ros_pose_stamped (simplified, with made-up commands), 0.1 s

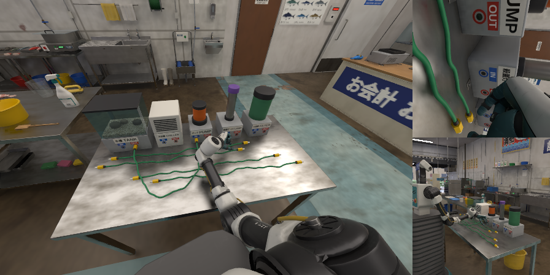R 523 -396 68, -20 -75 -63, 96 -26 0, 15, tips 15 26 125, 15 67 125, 7 44 74, -10 40 66, -22 40 59. Base. Head -24 42. Camera 84 -36 659, 66 -30 -69, -41 -91 1
pose: {position: {x: 0.5233, y: -0.3956, z: 0.0684}, orientation: {x: 0.719, y: 0.547, z: -0.340, w: 0.261}}
gripper: {position: 0.0148}
thumb: {thumb_x: 0.0152, thumb_y: 0.0257, thumb_z: 0.1245}
index: {index_x: 0.0152, index_y: 0.0674, index_z: 0.1250}
middle: {middle_x: 0.0067, middle_y: 0.0437, middle_z: 0.0736}
ring: {ring_x: -0.0096, ring_y: 0.0402, ring_z: 0.0662}
little: {little_x: -0.0217, little_y: 0.0395, little_z: 0.0590}
base: {forward: 0.0000, left: 0.0000, turn_left: 0.000}
head: {pan: -0.420, tilt: 0.733}

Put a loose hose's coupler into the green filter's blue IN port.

pose: {position: {x: 0.5232, y: -0.3960, z: 0.0683}, orientation: {x: 0.719, y: 0.548, z: -0.340, w: 0.261}}
gripper: {position: 0.0150}
thumb: {thumb_x: 0.0154, thumb_y: 0.0256, thumb_z: 0.1242}
index: {index_x: 0.0151, index_y: 0.0676, index_z: 0.1250}
middle: {middle_x: 0.0066, middle_y: 0.0437, middle_z: 0.0737}
ring: {ring_x: -0.0097, ring_y: 0.0397, ring_z: 0.0657}
little: {little_x: -0.0214, little_y: 0.0396, little_z: 0.0587}
base: {forward: -0.0098, left: -0.0412, turn_left: 0.024}
head: {pan: -0.418, tilt: 0.733}
